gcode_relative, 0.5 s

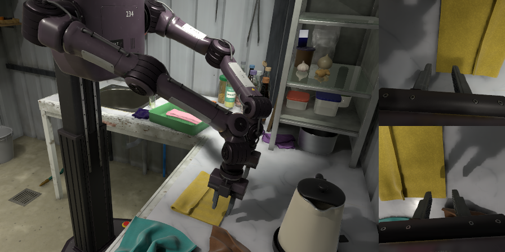R 557 -20 57, -10 -2 -99, 98 14 -10, 38. L 530 164 58, -10 -1 -99, -99 -14 10, 38. Camera 836 -714 676, -47 78 -42, 85 53 5

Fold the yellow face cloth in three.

T1 G91 G1 X-0.1 Y0.4 Z-34.9 A0.1 B0.0 C0.0 S37.6
T2 G91 G1 X0.2 Y-0.3 Z-34.9 A0.0 B0.2 C0.0 S37.7
